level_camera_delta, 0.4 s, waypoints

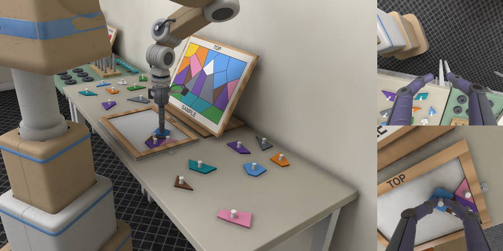R -78 491 953, 0 100 -1, 9 -1 -100, 6, tips 0 -11 146, 0 12 147. L -649 357 1248, 0 100 0, -74 0 67, 25, tips 0 21 146, 0 -21 146. Base. Camera 528, 1 45 89, 100 -2 0

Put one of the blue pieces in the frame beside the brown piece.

R499505498500500500494t500503499i500495498 L500500500500500500500i500500500 B500500500
